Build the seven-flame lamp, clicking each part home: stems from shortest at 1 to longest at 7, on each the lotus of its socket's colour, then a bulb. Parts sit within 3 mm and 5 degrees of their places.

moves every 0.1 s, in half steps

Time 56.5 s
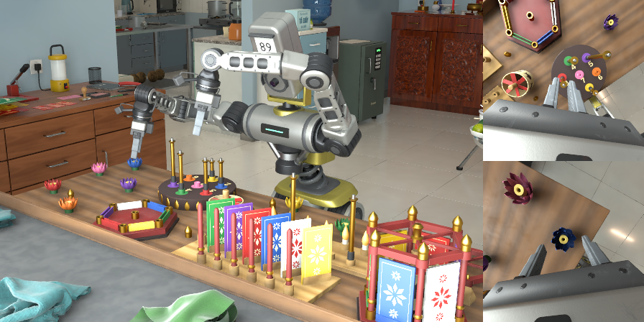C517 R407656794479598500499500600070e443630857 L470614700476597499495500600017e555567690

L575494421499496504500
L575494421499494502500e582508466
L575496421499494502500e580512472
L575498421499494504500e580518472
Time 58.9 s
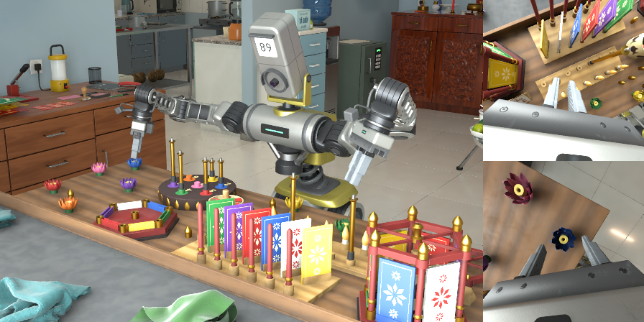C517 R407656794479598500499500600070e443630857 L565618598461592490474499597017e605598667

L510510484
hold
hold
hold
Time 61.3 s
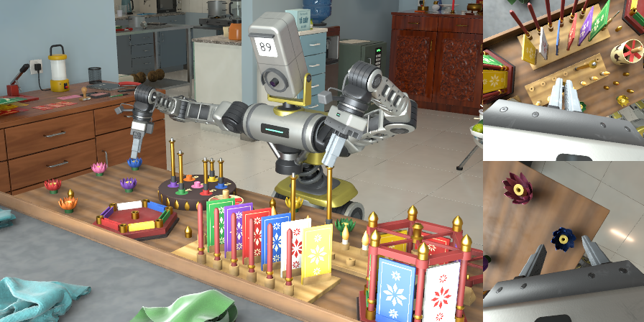C517 R407656794479598500499500600070e443630857 L549610612463592489473501596006e607594669

L432484588
L431488590503500499500
L433490591e498482510
L433492591
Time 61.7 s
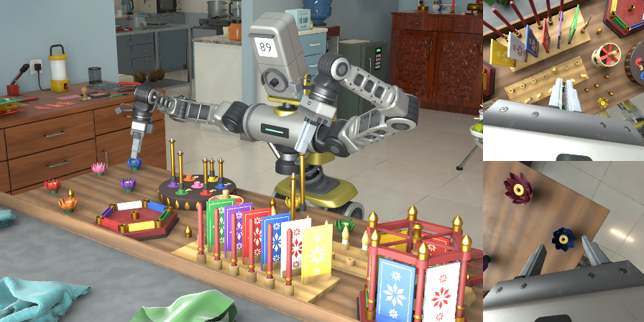C517 R407656794479598500499500600070e443630857 L535607631464593489472500596006e608592671

L433494591500500500500
L433496591
L435496591e480470510
L435498591e475466510
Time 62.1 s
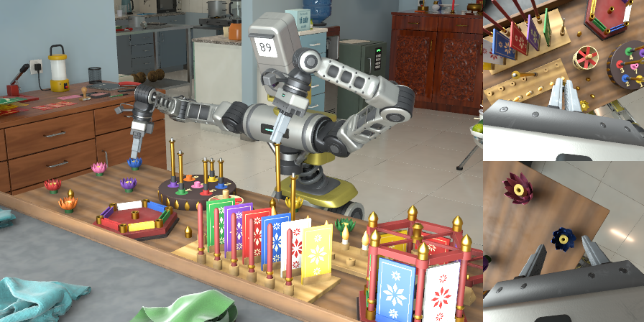C517 R407656794479598500499500600070e443630857 L521606651464593489472501596006e605586673

L435500591e469466510
L435500591e464466512
L435500591501500503500e458464515
L435502591e453462517
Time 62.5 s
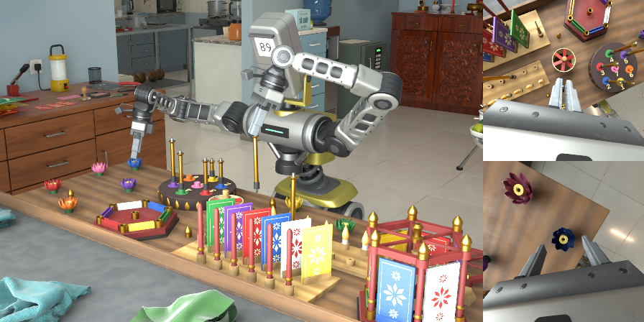C517 R407656794479598500499500600070e443630857 L507606671463592489472500596006e597579676

L436502589e448460521
L435502591499502502500e444462524
L433504591e440464529
L435506591e437464533
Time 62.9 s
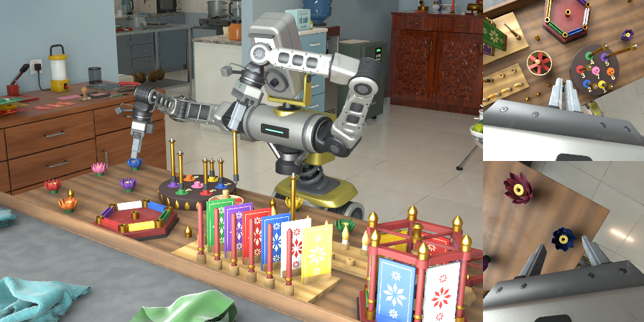C517 R407656794479598500499500600070e443630857 L493607691463592489472501596006e585570681

L436504589501500503500e434466536
L435504591e432470541
L433506591499502502500
L433508591
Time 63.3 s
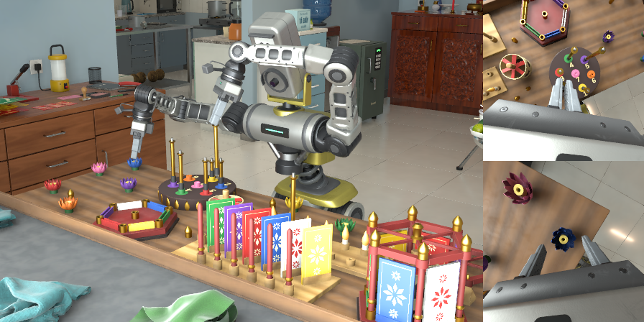C517 R407656794479598500499500600070e443630857 L479608711462592489473501596006e569563690

L434508589
L434508589
L435510585
L437512579e435500562
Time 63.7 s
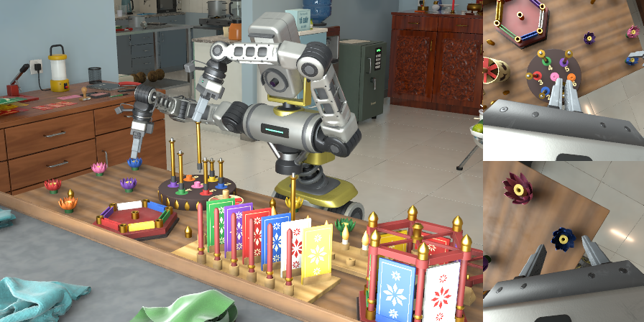C517 R407656794479598500499500600070e443630857 L464611730462592489473500596006e552562703

L447514564501502503500
L463514544
L478510524
L492504510
